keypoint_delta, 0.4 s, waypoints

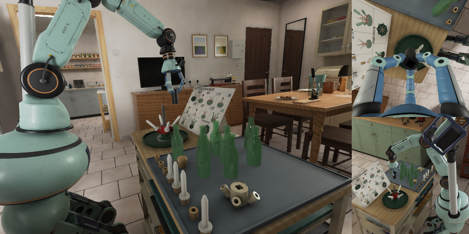R -11 70 852, 10 99 -10, -98 8 -18, 25, tips 0 -20 146, 18 11 145, -18 10 146. Base. Camera 344, -1 23 97, 100 6 0

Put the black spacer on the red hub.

R414492554480504511512499504t500515493i482489491m520488489 B500500500
